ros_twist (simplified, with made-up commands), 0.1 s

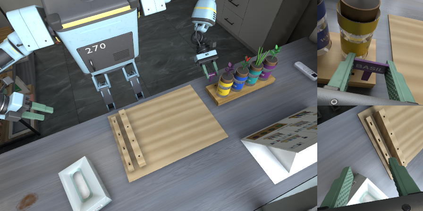R 366 -313 284, 0 58 -81, 25 79 56, 56. L 351 452 110, 85 -7 -52, -9 -100 0, 45. Base. Camera 905 -45 841, -55 18 -81, 40 91 -7

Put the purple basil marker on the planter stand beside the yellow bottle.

right_twist: {linear: {x: 0.000, y: 0.000, z: 0.000}, angular: {x: 0.00, y: 0.00, z: 0.00}}
right_gripper: {position: 0.056}
left_twist: {linear: {x: 0.055, y: 0.059, z: -0.036}, angular: {x: -0.02, y: -0.03, z: 0.13}}
left_gripper: {position: 0.042}
cmd_vel: {linear: {x: 0.000, y: 0.000}, angular: {z: 0.00}}
